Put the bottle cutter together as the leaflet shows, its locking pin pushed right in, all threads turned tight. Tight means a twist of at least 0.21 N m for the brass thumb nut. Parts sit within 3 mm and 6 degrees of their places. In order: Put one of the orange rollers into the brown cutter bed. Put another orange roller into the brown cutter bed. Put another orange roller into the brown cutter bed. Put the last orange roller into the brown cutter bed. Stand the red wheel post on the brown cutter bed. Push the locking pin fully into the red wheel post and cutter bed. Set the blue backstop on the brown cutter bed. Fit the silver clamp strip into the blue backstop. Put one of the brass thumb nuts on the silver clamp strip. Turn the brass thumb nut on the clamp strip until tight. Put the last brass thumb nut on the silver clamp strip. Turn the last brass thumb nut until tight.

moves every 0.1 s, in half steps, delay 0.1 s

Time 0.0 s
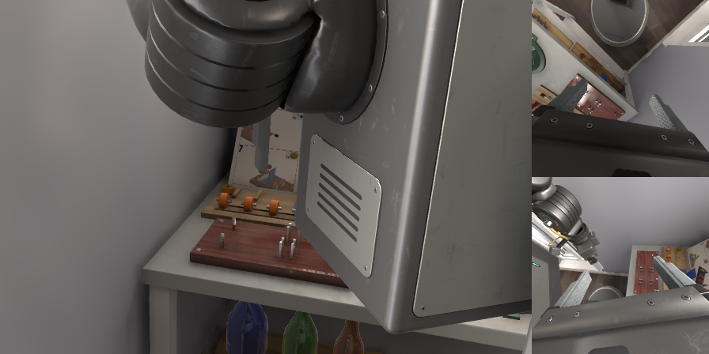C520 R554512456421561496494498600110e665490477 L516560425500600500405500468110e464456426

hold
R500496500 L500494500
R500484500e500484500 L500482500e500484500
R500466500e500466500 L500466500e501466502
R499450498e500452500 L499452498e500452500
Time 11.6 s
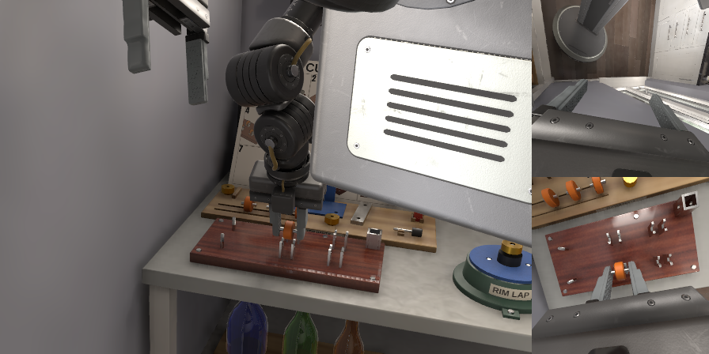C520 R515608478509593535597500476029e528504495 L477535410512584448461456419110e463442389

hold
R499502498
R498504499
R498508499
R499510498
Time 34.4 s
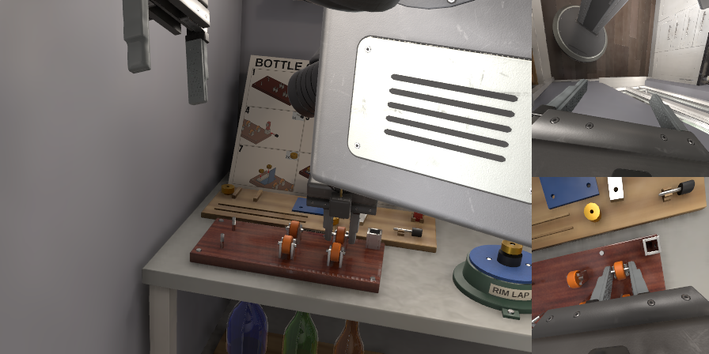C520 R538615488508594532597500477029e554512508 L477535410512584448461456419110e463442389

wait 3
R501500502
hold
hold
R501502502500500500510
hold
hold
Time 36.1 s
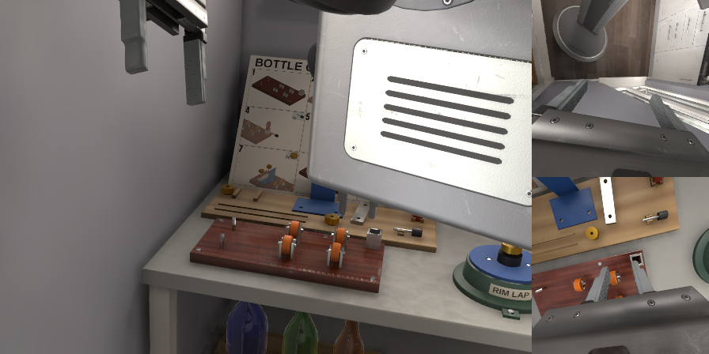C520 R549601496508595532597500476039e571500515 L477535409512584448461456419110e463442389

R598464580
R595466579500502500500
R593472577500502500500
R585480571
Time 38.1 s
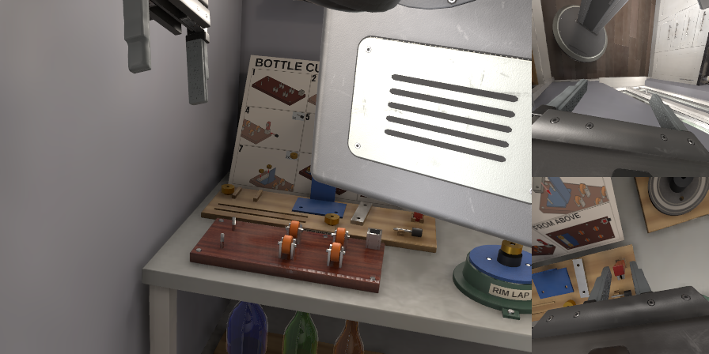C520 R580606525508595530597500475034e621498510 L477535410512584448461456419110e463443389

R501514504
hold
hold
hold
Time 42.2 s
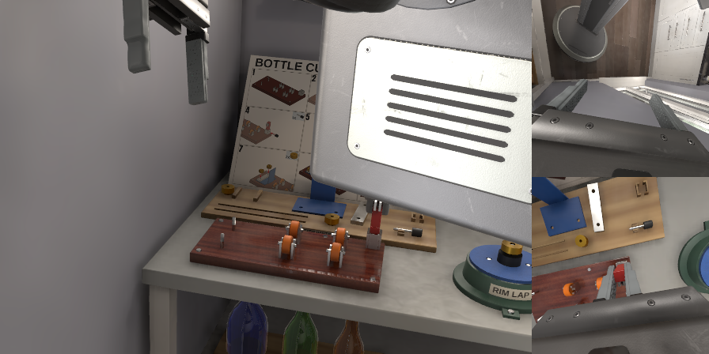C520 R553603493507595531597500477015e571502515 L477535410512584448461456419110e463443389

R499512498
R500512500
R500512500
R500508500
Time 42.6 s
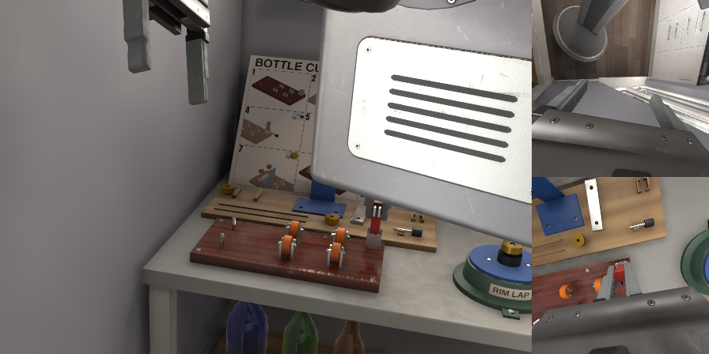C520 R553606493507595531597500477015e571504515 L477535410512584448461456419110e463442389

hold
hold
R500500500500500500513
hold
hold
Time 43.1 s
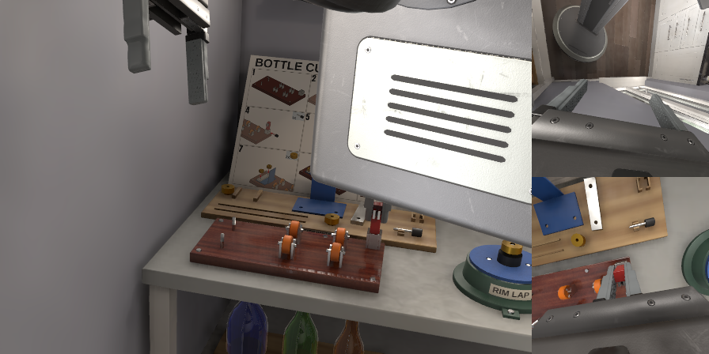C520 R553606493507595531597500477018e572504515 L477535410512584448461456419110e463442389

hold
R499498498
R498480492
R496458487500498500500
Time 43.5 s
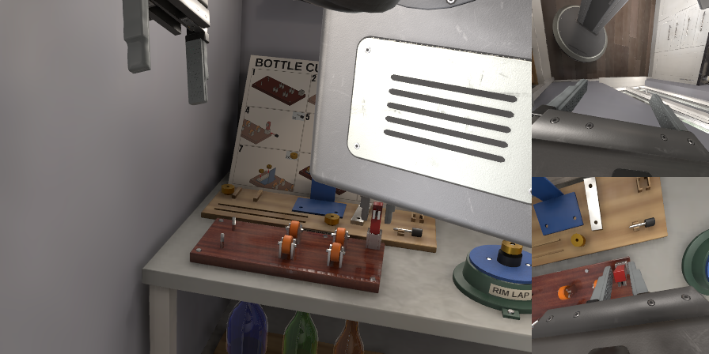C520 R553606492507595531597500477028e571503515 L477535410512584448461456419110e463443389

R501440496496480499500
R510436512491458496500
R523456531489440497500
R535482542489432497500
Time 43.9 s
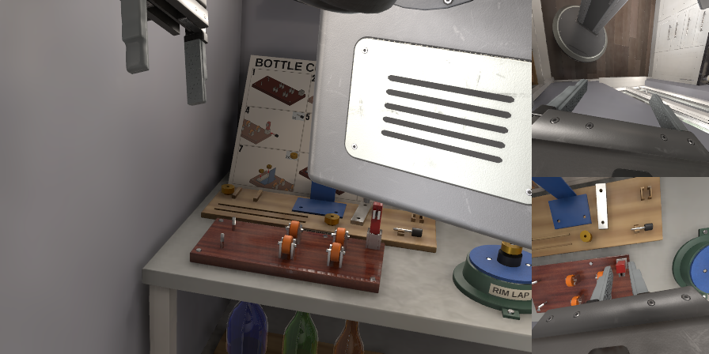C520 R553594493503596528600498495028e584495517 L477535409512584448461456419110e463443389

R541502542491428498500
R542512538494426502500
R542518532494422502500
R545522525497420503500
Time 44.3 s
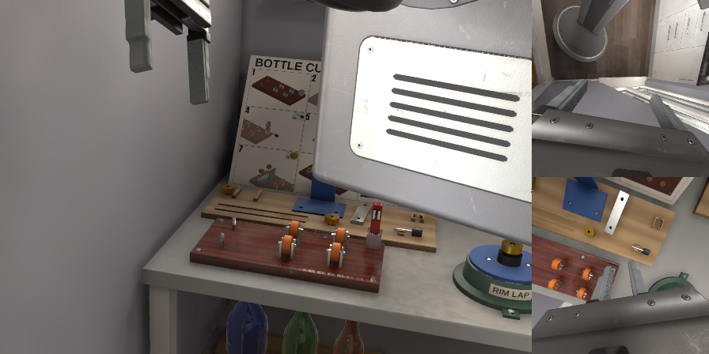C520 R562595501491597521590499544028e617495512 L477535410512584448461456419110e463443389

R547528520499418504500
R554536514502414508500
R559544510505412509500
R553548504505428511500
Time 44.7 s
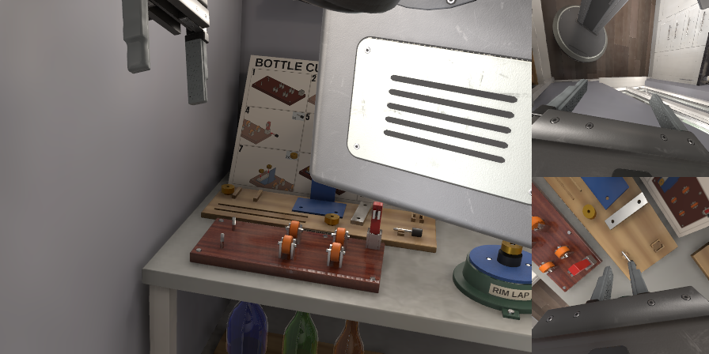C520 R572601505479597512551501586028e638495502 L477535410512584448461456419110e463443389

R541546499505450509500
R522536496504472505500
R506526498
R498514499
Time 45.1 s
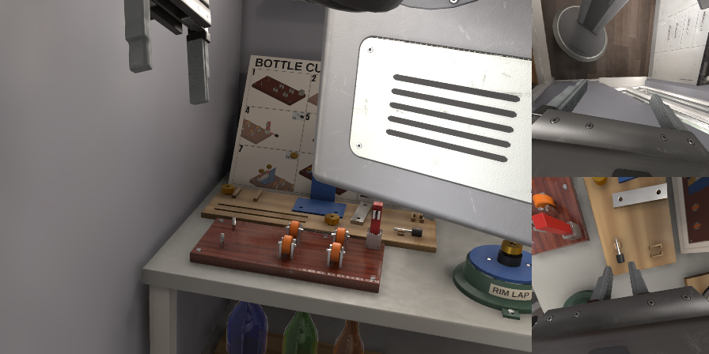C520 R579610505471595507523500597028e640496501 L477535410512584448461456419110e463442389

hold
hold
hold
R499500498
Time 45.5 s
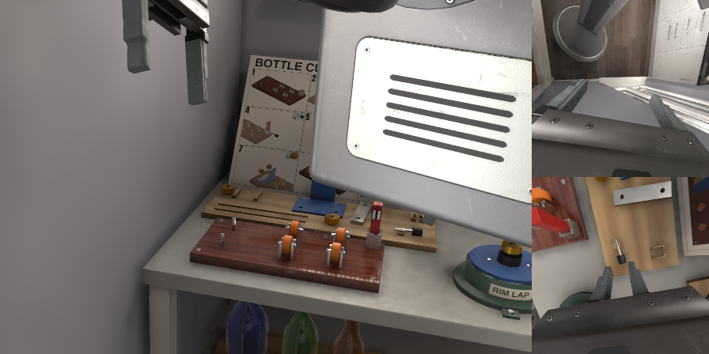C520 R579611505471596507523500597028e640496501 L477535410512584448461456419110e463443389

R498506501499496498500
R493524506499488498500
R490536509500484500500
R490540507e471522515
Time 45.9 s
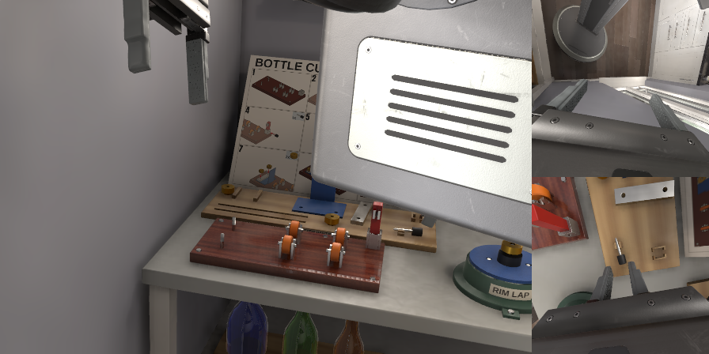C520 R578614506472596505518500598028e636498503 L477535410512585448461456419110e463443389

R491530505500496500500e480518510
R496516501e489510505
Re496504501
hold
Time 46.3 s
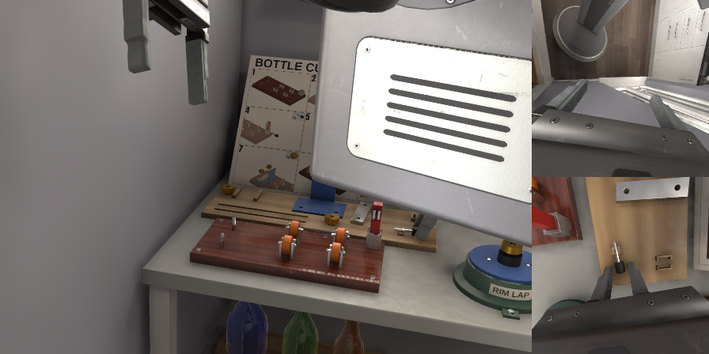C520 R576619507471596504514500599028e633501505 L477535410512584448461456419110e463442389

hold
R500500500500500500478
hold
hold
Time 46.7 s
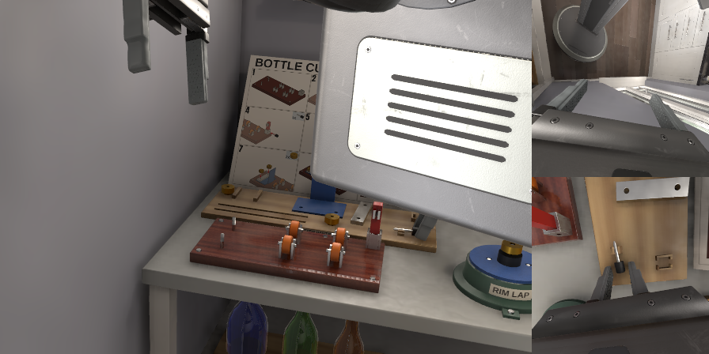C520 R576619507471596504514500599028e633501505 L477535410512584448461456419110e463442389

hold
R499498498
R498486494
R496472485500502500500
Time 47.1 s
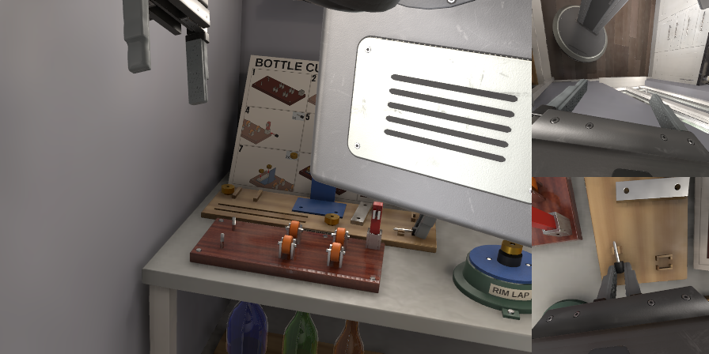C520 R576619507471596504514500599015e633500504 L477535410512584448461456419110e463442389

R485474454500506500500
R475488420500512500500
R470500411500512500500
R471502427500510500500
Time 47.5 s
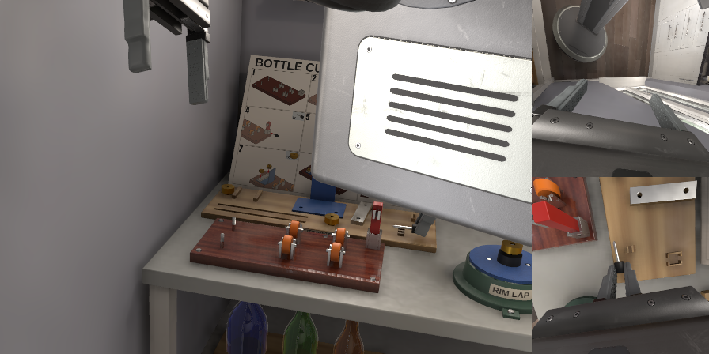C520 R573615496472596506520500598015e633501505 L477535410512584448461456419110e463442389

R474502453498506501500
R479502477
R488502493
hold
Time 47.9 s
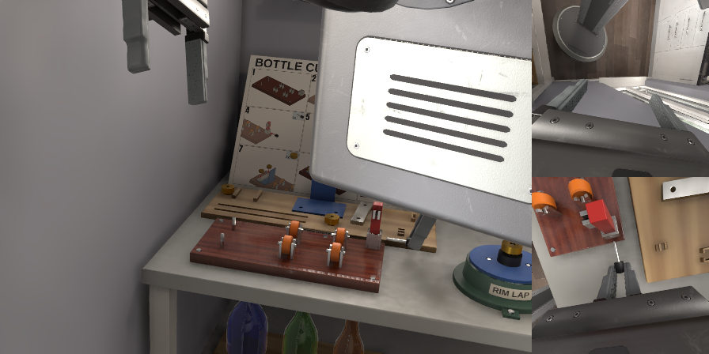C520 R568616488472596506523501597015e629504506 L477535410512584448461456419110e463442389

hold
hold
R498500499502500499500
R496500499
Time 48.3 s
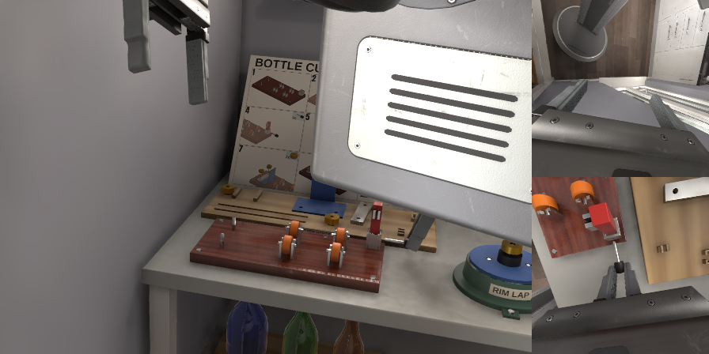C520 R568616488472596506523500597015e629504506 L477535410512584448461456419110e463442389

R492498500
R490498503
R488500503
R488500503
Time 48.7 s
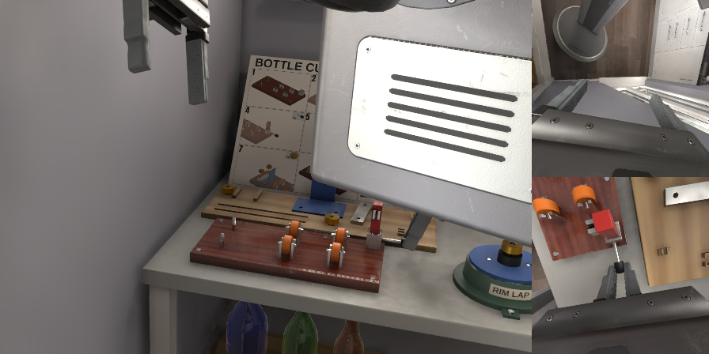C520 R567616488472596507523500597015e628505507 L477535410512584448461456419110e463442389

R485500504
R481500506
R476498505
R473498506
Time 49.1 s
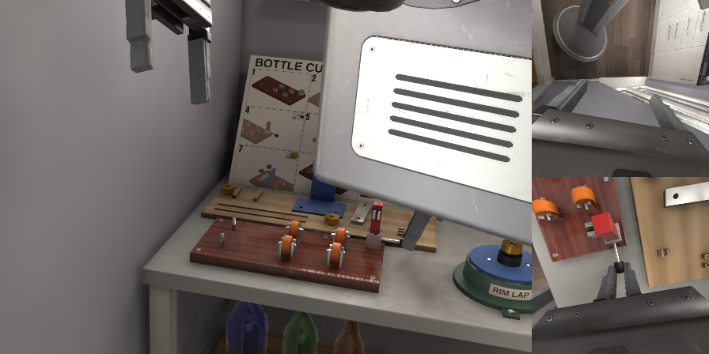C520 R566616488473596507523500597015e626505507 L478535410512585448461456419110e463442389

R471498506
R471500506501500504500
R470500504
R472498504
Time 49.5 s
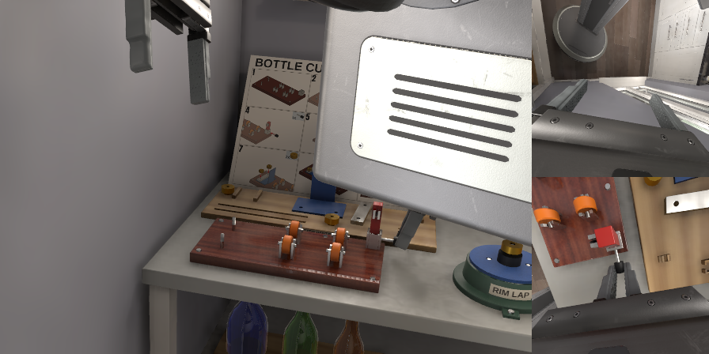C520 R563616489473596507524500597015e624506508 L478535410512585448461456419110e463442389

R473498506
R474498505
R473498506
R472498504
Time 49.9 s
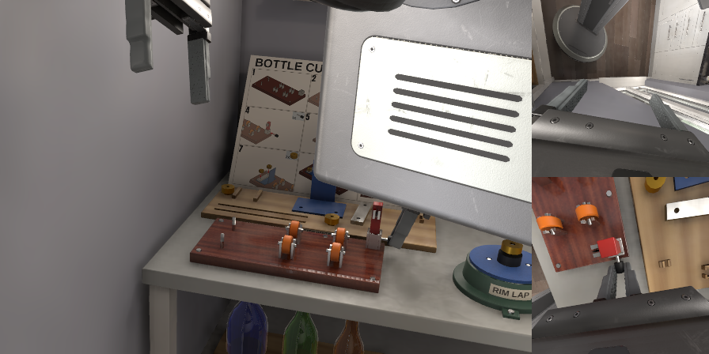C520 R561616489473596507524500597015e622507509 L478535410512585448461456419110e463442389

R472500504
R473500506
R473498506
R473498506
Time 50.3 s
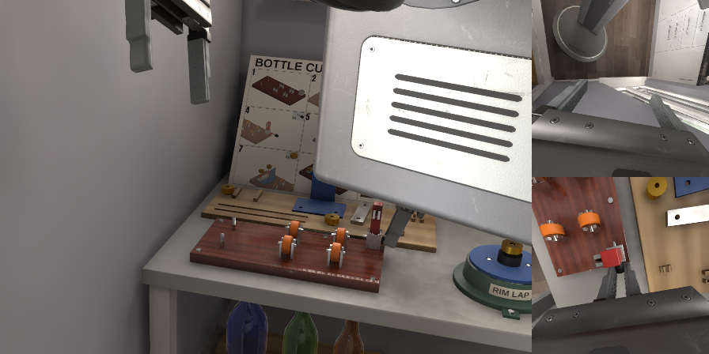C520 R559616490473596507524500597015e620507509 L478535410512585448461456419110e463442389

R468498505
R496500499501500502500
hold
hold
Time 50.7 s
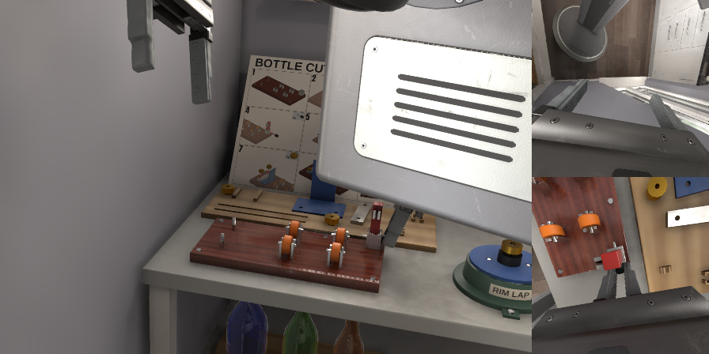C520 R559616490473596507523499597015e620507509 L477535410512584448461456419110e463442389

hold
hold
hold
R500500500500500500500
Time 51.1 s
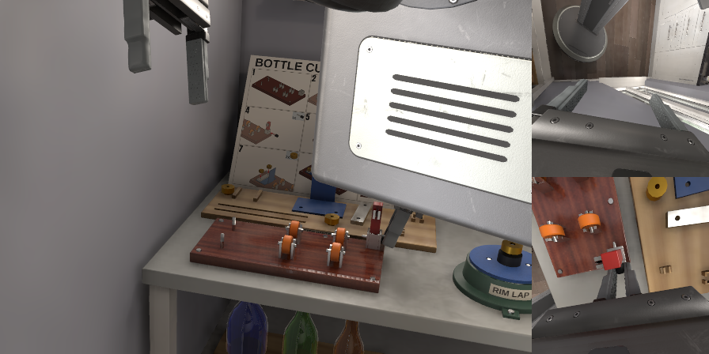C520 R559616490473596507523499597015e620507509 L477535410512584448461456419110e463442389

hold
hold
hold
R500500500500500500511
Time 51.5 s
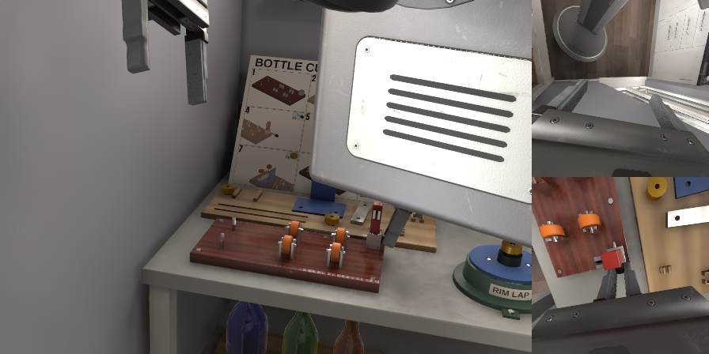C520 R559616490473596507524499597015e620507509 L477535410512584448461456419110e463442389

hold
L500500500
hold
R502496499
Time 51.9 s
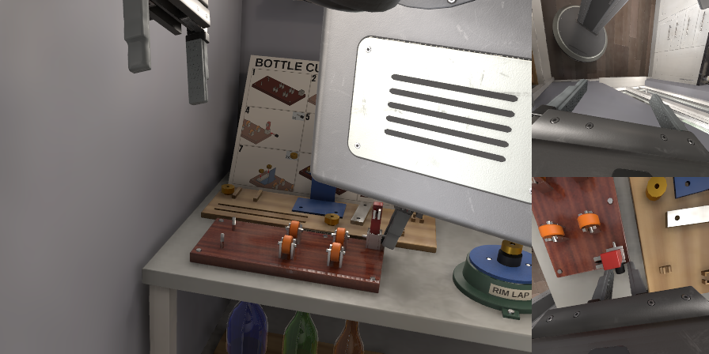C520 R559616490474596507524499597026e620507509 L477535410512584448461456419110e463442389

R511478503499500504500
R516458514
R517446551501500504500
R504442588
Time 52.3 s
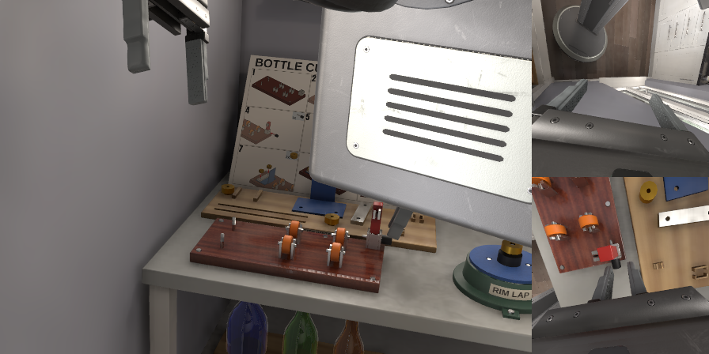C520 R561609494471596507523500597026e627502507 L477535410512584448461456419110e463443389

R487446616501500502500
R471450623501500502500
R456454621501500502500
R444456616501500504500
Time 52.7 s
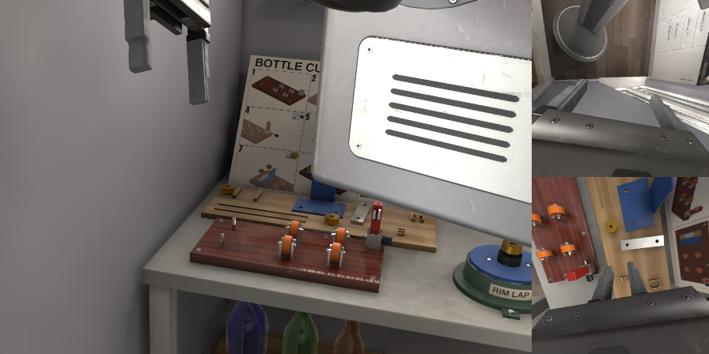C520 R558600515470595507523500597026e630498506 L477535410512584448461456419110e463443389

R433462607
R428470596e427496529
R428482577501500502500e423498528
R439496555
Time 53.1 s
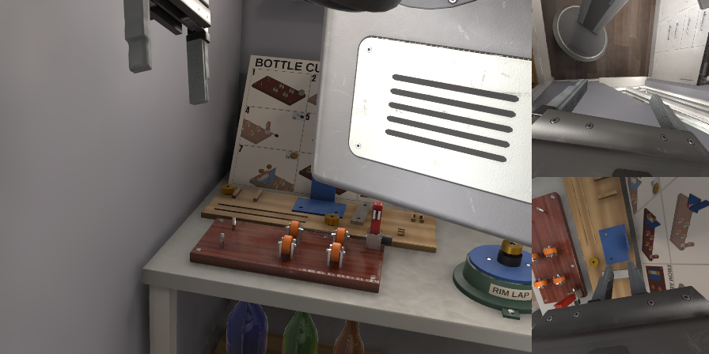C520 R543592537468594507523501597026e615497513 L477535410512585448461456419110e463443389

R462510527
R482516509
R496514501
hold
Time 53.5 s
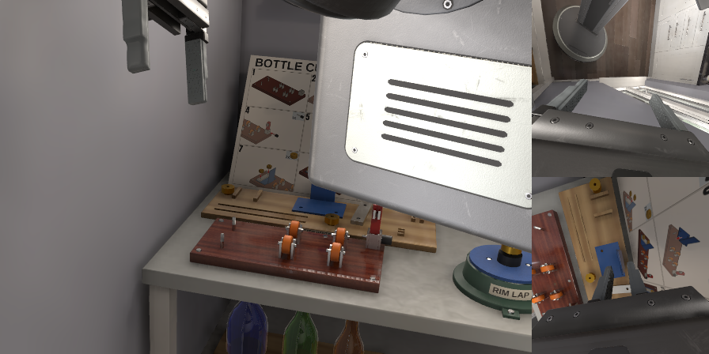C520 R537595541468594507523501597026e609498514 L477535410512584448461456419110e463443389

hold
hold
hold
R496516501
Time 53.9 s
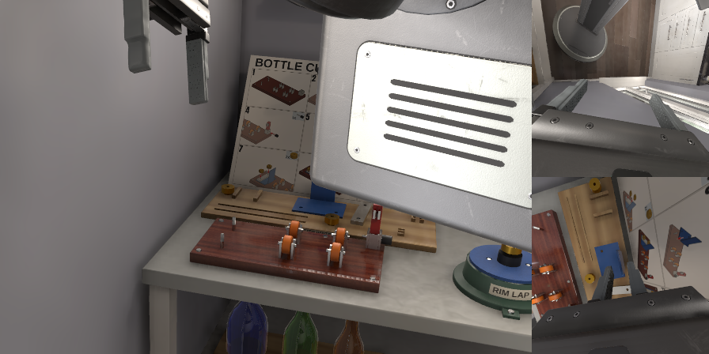C520 R537595541468594507523500597026e609498514 L477535410512584448461456419110e463443389

R492530502502500499500
R490540503
R486540502
R488536503
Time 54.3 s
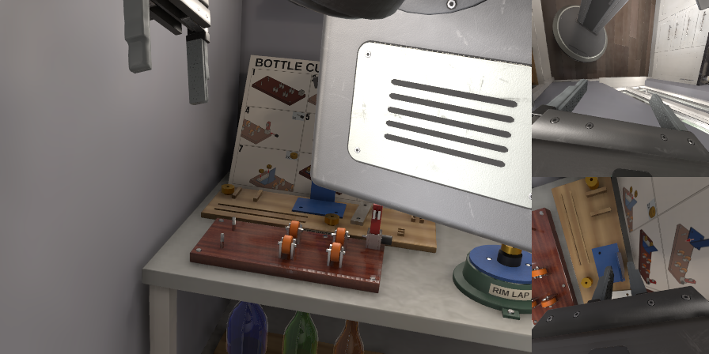C520 R535602542468594508523500597026e605502515 L477535410512584448461456419110e463443389

R490526501
R496514501
hold
hold
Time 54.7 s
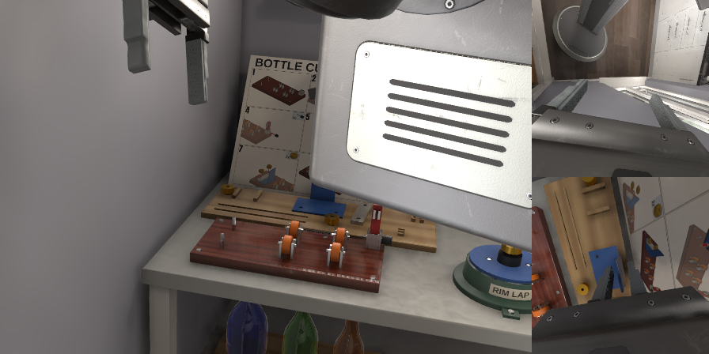C520 R534606542468594508523500597026e602504515 L477535410512584448461456419110e463443389

R498498499
hold
hold
R500500500500500500475
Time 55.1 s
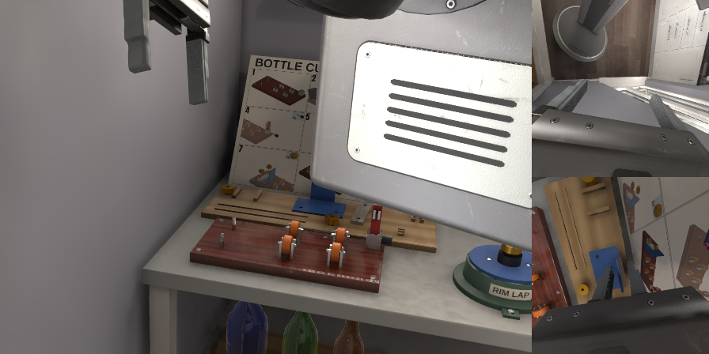C520 R534606542468594508523500597026e602504515 L477535410512584448461456419110e463443389

hold
hold
hold
R499496498500502500500
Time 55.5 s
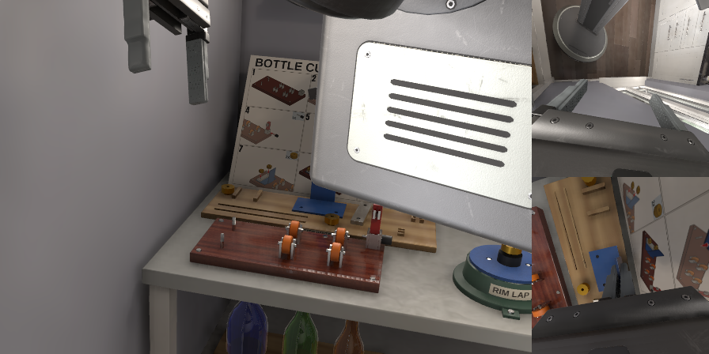C520 R534606542468594508523500597004e602504515 L477535410512584448461456419110e463443389

R496478493500506500500
R489458482499514498500
R473446456496534495500
R459446429493556491500
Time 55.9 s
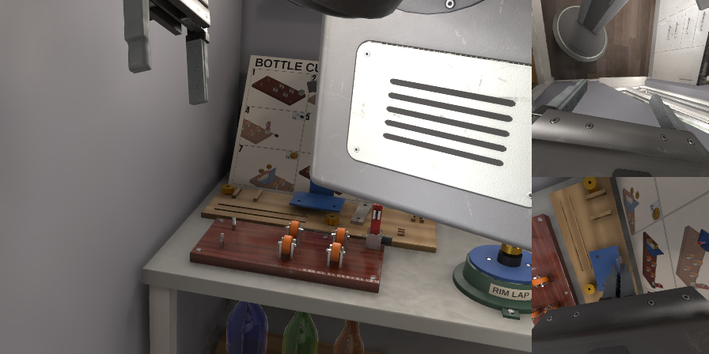C520 R532599538470595511535500594004e603501515 L477535410512584448461456419110e463443389

R446452412493574491500
R443462408493582491500e407490508
R443474408496586493500
R445480410500588494500
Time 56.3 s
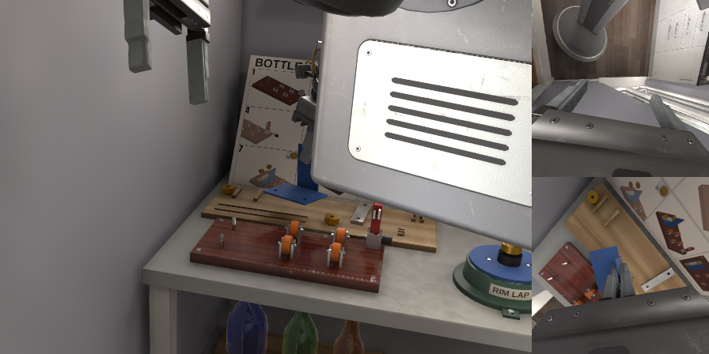C520 R521591521484597520578501562004e587499517 L477535410512584448461456419110e463442389

R449488410503588495500
R447490409506586498500e338486471
R444496408510582499500e328468458
R442504406513576501500e322464437
